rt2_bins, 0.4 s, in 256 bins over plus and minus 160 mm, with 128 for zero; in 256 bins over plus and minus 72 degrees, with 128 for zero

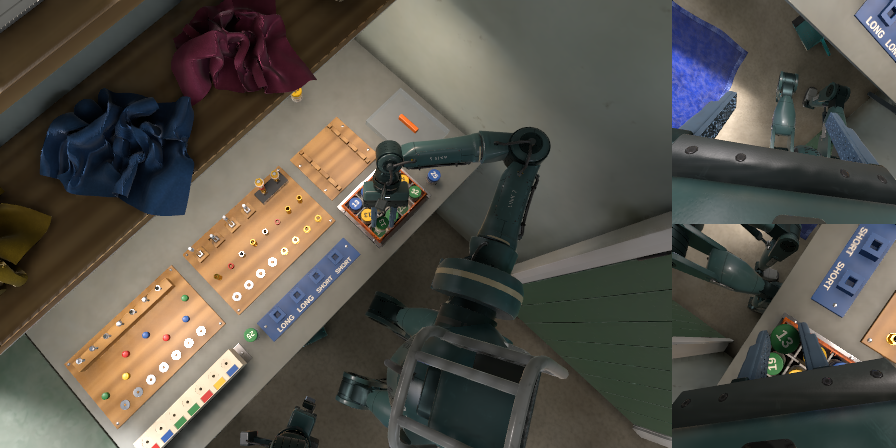R 282 -325 110, -20 50 -84, 93 38 0, 35. L 288 198 230, 0 0 -100, 0 -100 0, 110. Base. Camera 292 -33 1239, 9 -21 -97, -93 -38 0

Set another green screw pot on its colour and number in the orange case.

0 128 128 100 128 128 128 188 128 128 128 128 128 128 0 128 128 128
